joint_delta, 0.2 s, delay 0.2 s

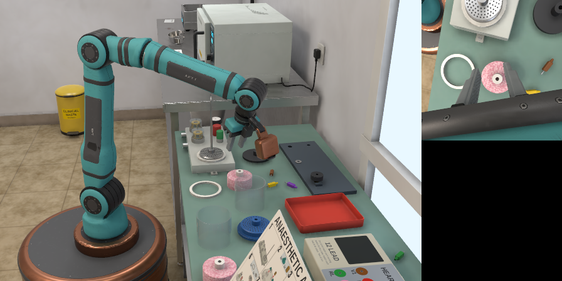R joints 15 1 104 13 93 34, 587 -88 143, -24 29 -93, 77 64 0, 38. Base. Camera 685 -1605 849, -11 90 -41, 99 11 -1

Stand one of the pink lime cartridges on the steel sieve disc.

R499543500455484363500 B500500500
